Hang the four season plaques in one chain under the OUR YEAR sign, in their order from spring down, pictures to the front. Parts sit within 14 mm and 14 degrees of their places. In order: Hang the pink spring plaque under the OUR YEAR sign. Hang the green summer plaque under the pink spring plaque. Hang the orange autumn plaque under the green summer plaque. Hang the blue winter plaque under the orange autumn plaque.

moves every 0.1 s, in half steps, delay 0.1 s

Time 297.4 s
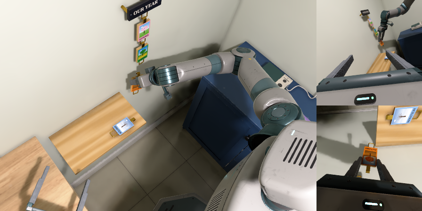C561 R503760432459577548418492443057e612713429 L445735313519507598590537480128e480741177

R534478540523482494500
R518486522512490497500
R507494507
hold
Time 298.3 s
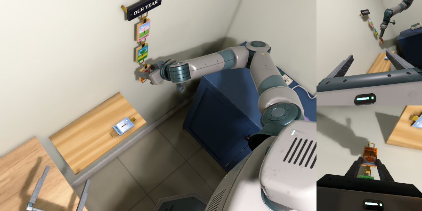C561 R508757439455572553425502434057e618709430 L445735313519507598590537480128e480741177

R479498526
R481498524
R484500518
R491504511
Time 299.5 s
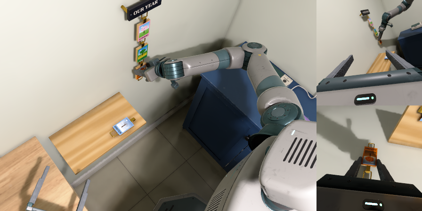C561 R503760444455572553425502434057e616711429 L445735313519507598590537480128e480741177

hold
hold
R502498498500500500517
hold
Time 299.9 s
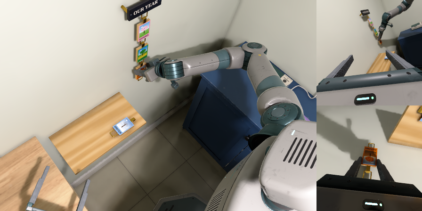C561 R503761444455572553425502434057e616711429 L445735313519507598590537480128e480741177

hold
hold
hold
hold
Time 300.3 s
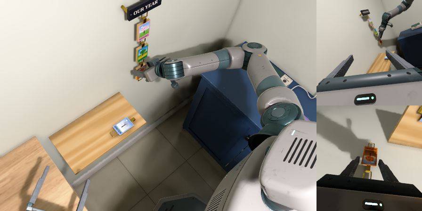C561 R503761444455572553425502434074e616711429 L445735313519507598590537480128e480741177

R512498485
R521500472496502502500e512494501
R526512451475518503500
R521524436453536507500
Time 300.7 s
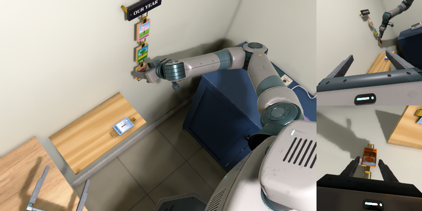C561 R506761441456573552424500435074e617711429 L445735313519507598590537480128e480741177

R509538420431552508500
R496550411419562509500
R485558404413566508500
R477562397411568508500
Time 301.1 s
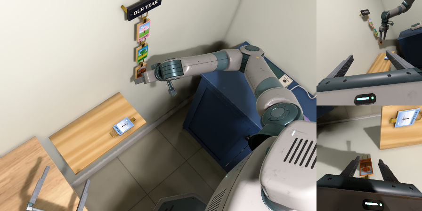C561 R506768428465588531409477466074e612716427 L445735313519507598591537480128e480741177

R470564394409568508500e463558472
R464564393408568510500e472560467
R459562395408566510500
R457558399410566510500
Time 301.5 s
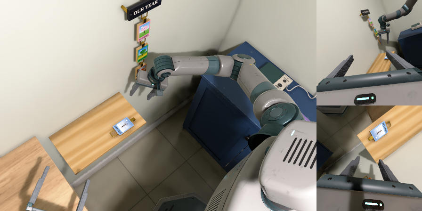C561 R501779412468595497406469515074e607726422 L445735313519507598590537480128e480741177

R456552407410566510500
R457546417410568510500
R462536429412566510500
R468526444420562509500
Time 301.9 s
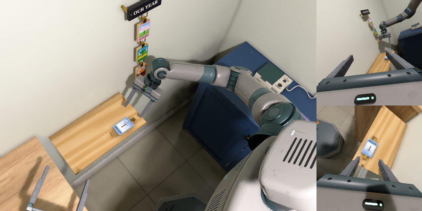C561 R495787398458584466421484559074e608737414 L445735313519507598591537480128e480741177

R480514466443544508500
hold
R497500494488510503500
hold
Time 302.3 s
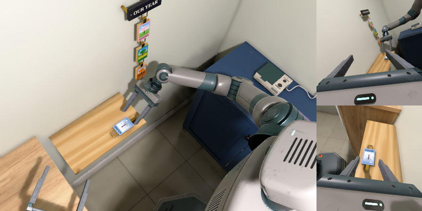C561 R492789394448573456434499576074e611743409 L445735313519507598590537480128e480741177

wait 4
R500498498
R500498496
hold
hold
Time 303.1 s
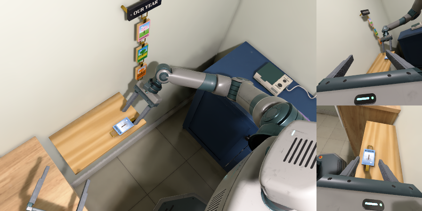C561 R492789393448573456435500576074e611743409 L445735313519507598590537480128e480741177

hold
hold
R495520491
R486540482
R481554476498502500500
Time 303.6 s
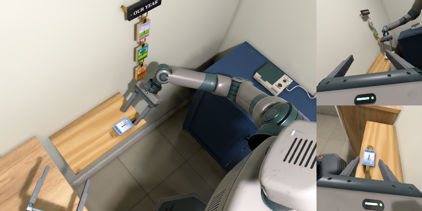C561 R491790393448573456435500576074e610744408 L445735313519507598590537480128e480741177

R480552480
R486540484
R493526491
hold
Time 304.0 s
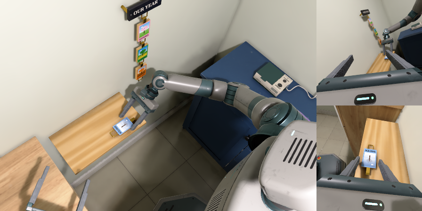C561 R488798390448573455435500576074e607747404 L445735313519507598591537480128e480741177

R500506496
hold
R502500498502500500460
R502498500502500500460
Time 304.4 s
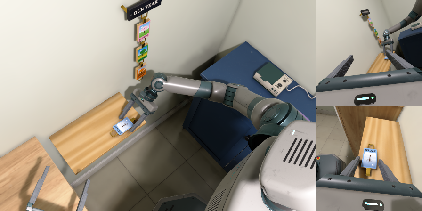C561 R488799389448573455435500576072e607748404 L445735313519507598590537480128e480741177

R502498500500500500460
R502498500500500500490
R502498500500500500490
R502498500500500500490
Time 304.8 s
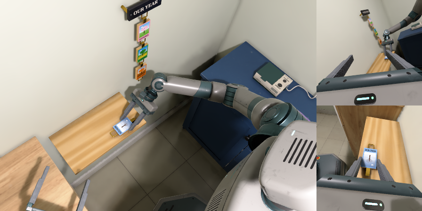C561 R488799389448573456435500576057e607748404 L445735313519507598591537480128e480741177

hold
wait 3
R502484496
R506468497502498500500
R513454508510492499500
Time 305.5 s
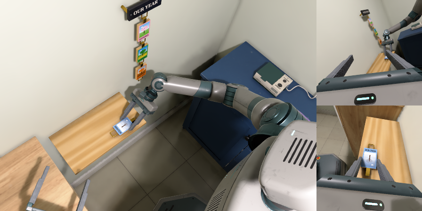C561 R488798389448573456435500576057e607747404 L445735313519507598591537480128e480741177

R522446521520484498500
R532444536534476498500
R543444551545468495500
R549446564557458494500
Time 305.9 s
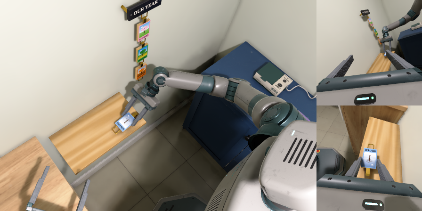C561 R492790393453580462428490568057e608741410 L445735313519507598590537480128e480741177

R554448576567452493500
R557454585575446492500
R558460591581442491500
R556470595586438489500
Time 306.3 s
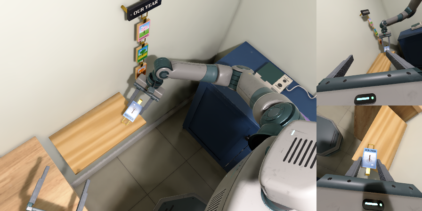C561 R500782406463591484412471538057e610730419 L445735313519507598591537480128e480741177

R554480597588436490500
R548494596590436490500
R542506593591436492500
R531522584589436492500e533480508
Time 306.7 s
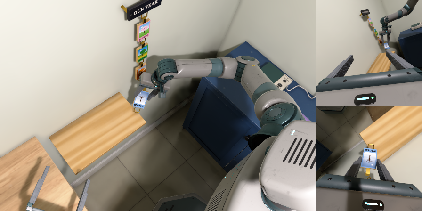C561 R507781422466593517406468490057e614723423 L445735313519507598591537480128e480741177

R522534577589438492500
R513544568583442491500
R506548559577446492500
R498544550565454493500
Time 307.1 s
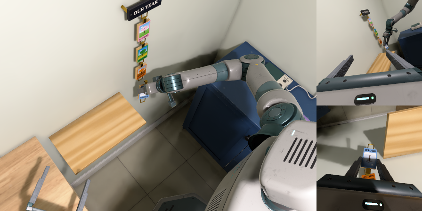C561 R509787433459579545415485449057e619723423 L445735313519507598590537480128e480741177

R496538540551464496500
R495526526532476498500
hold
hold
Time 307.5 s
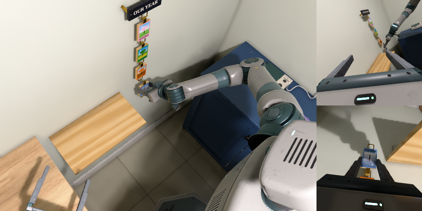C561 R508792439452569554425500434057e621725421 L445735313519507598590537480128e480741177

hold
hold
R493498505
R486498515
R479496522
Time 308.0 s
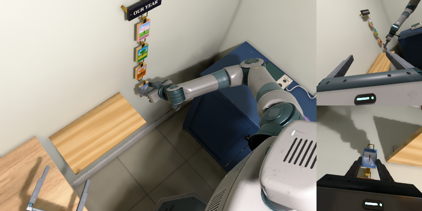C561 R507793439452568555425500434057e620726421 L445735313519507598590537480128e480741177

R479496526
R481498522
R486500519
R491504511
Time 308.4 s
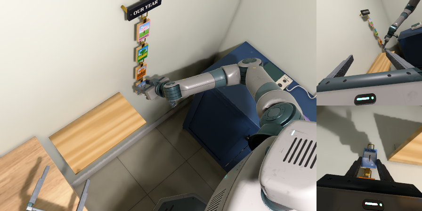C561 R504793443452569554425500434057e618726421 L445735313519507598591537480128e480741177

R495510506
R500518502e490506497
R502520500e492506497
R502514498
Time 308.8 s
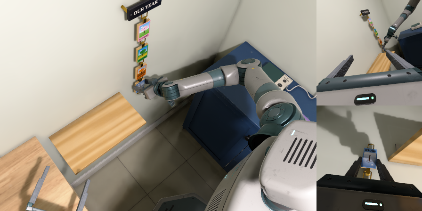C561 R503795444452568555425500434057e617727421 L445735313519507598590537480128e480741177

hold
R502502498
hold
hold
hold
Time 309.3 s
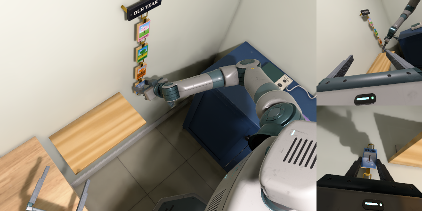C561 R503796444452568555425500434057e617727421 L445735313519507598590537480128e480741177

R502498498500500500517
hold
hold
hold
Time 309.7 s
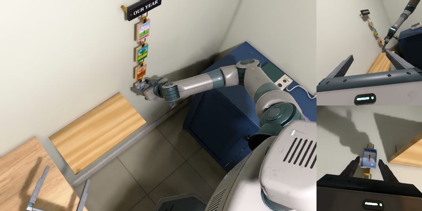C561 R503796444452569554425500434074e617727421 L445735313519507598590537480128e480741177

R502498496
R512498485
R525498471502500500522
R542498452
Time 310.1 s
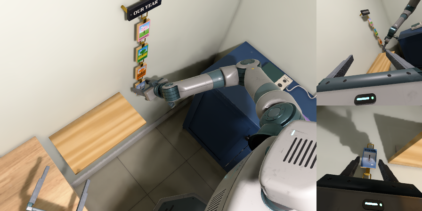C561 R504796442452569555425500434074e618727420 L445735313519507598591537480128e480741177

R555498438
R562498428e541502491
R563498426e539500490
R553498436
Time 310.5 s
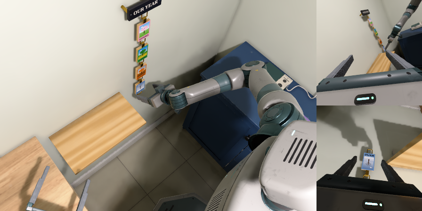C561 R513796433452568555425501434096e624727419 L445735313519507598590537480128e480741177

R542500448
R526500469
hold
hold
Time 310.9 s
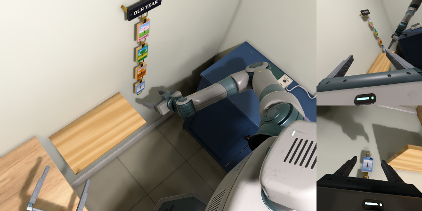C561 R519796426452568555425501434096e628728418 L445735313519507598590537480128e480741177

R502498496
hold
hold
R502498498
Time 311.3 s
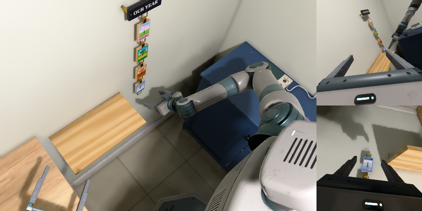C561 R519796426452568555425501434096e628728418 L445735313519507598590537480128e480741177

hold
hold
hold
hold
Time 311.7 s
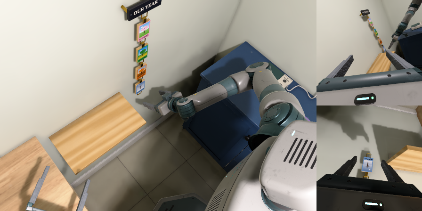C561 R519796426452568555425501434096e628728418 L445735313519507598590537480128e480741177

done
